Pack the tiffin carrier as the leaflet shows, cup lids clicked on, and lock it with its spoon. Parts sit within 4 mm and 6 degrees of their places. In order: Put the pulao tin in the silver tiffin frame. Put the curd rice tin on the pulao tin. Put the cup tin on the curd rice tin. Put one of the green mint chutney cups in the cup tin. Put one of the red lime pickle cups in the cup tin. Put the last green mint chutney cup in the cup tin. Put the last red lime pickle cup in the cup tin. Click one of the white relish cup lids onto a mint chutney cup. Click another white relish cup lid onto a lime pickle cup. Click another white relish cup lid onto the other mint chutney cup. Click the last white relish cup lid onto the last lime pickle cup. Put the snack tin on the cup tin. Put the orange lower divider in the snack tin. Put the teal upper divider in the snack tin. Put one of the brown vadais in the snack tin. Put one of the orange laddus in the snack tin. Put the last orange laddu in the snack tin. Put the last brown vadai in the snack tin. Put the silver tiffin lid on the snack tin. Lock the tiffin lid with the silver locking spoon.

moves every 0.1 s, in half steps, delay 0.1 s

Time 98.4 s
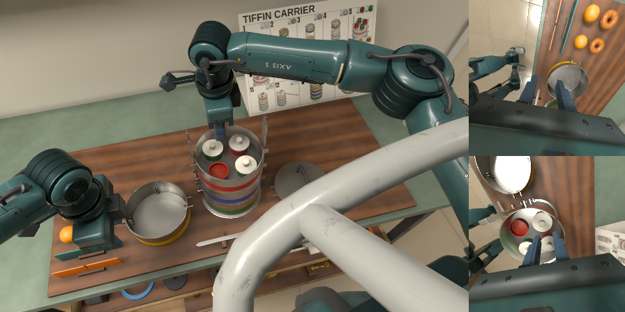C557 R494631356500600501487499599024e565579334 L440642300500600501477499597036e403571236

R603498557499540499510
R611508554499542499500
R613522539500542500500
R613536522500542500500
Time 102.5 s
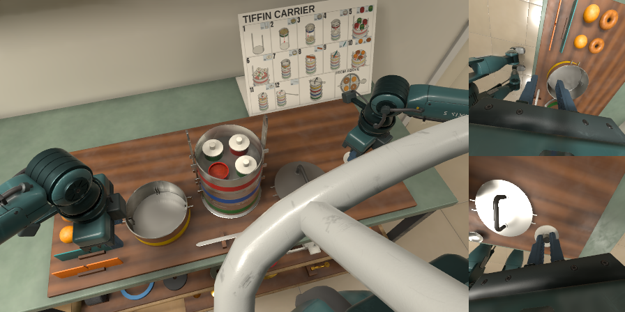C557 R567659352500600501572499570012e632590319 L440642300500600501477499597036e403571236

R404442468499460501500e439474542
R403442470499460501500
R403442470499462501500
R404444471500462500500
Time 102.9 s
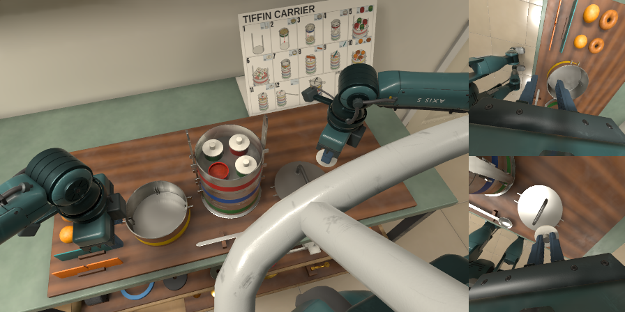C557 R546646345500600501548500588012e618585328 L440642300500600501477499597036e403571236

R403444470500460500500
R401446469500460500500
R398450471500460500500e405470521
R394460476500460500500e399474515
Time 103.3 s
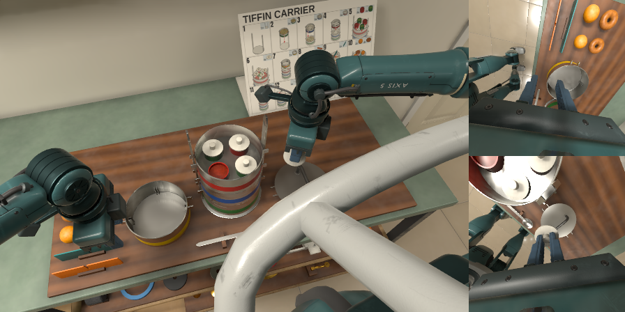C557 R524635339501600501520499598012e598579334 L440642300500600501477499597036e403571236

R390474483500460503500e397480508
R391490489500460503500e394492503
R395500493500462500500e398506498
R411510496500468500500e412514495
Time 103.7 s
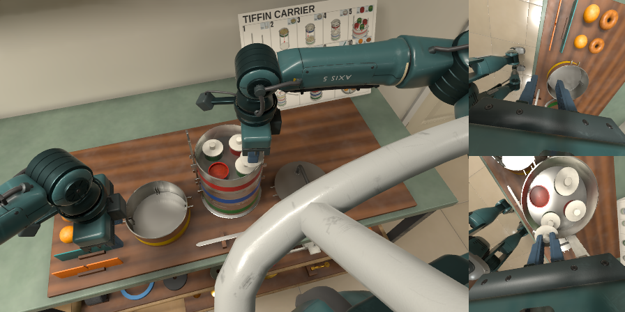C557 R501631336500600501491499600012e575577335 L440642300500600501477499597036e403571236

R429516500500476503500e433512493
R452516502500484503500
R469512501501490501500
R484506499500494500500
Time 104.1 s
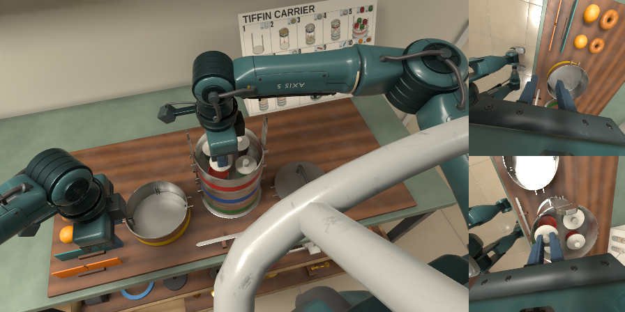C557 R490634336500600501477499597012e564579333 L440642300500600501477499597036e403571236

R494502500500498500500
hold
R501500501
hold
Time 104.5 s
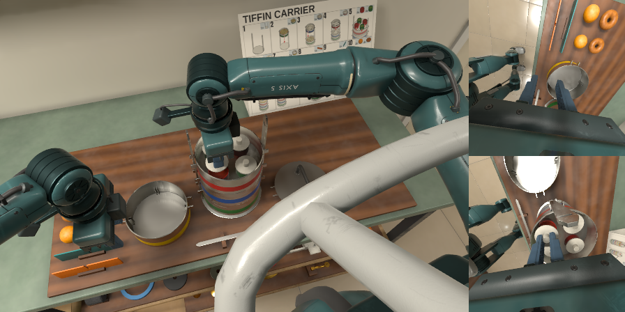C557 R489634336500600501476499597012e563579333 L440642300500600501477499597036e403571236

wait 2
R501510501
R501522501501502499500
R501532501
R500532500
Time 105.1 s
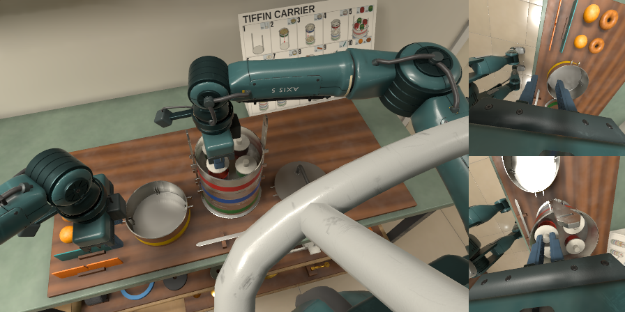C557 R489637336500600501477499597012e563581334 L440642300500600501477499597036e403571236

R500526500
R500518500
R500516500
R500514500
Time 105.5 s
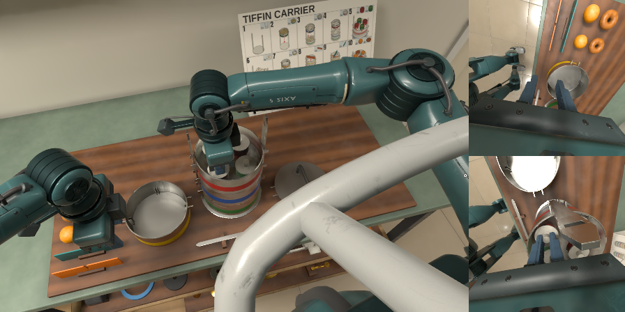C557 R489643336500600501477499597012e563583334 L440642300500600501477499597036e403571236

R500514500
R500518500
R500518500499500499500
R501516501
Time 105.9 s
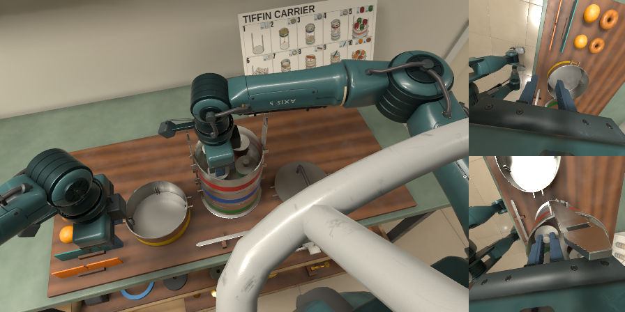C557 R489643336500600502477498597012e563583334 L441642300500600501477499597036e403571236

R501510501
R501504501
R501502501
hold
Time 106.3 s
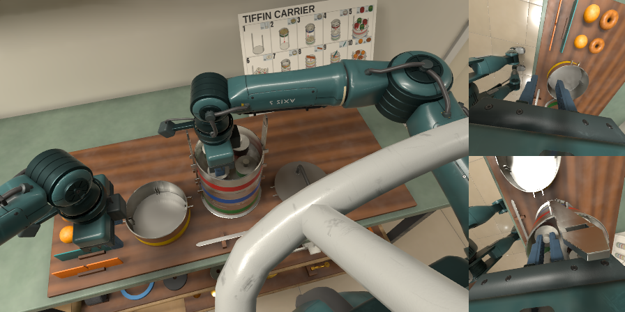C557 R489643336500600501477499597012e563584334 L440643300500600501477499597036e403571236

hold
R500502500500500500512 L512518505
R500498500 L525540512
R503472500 L536562520
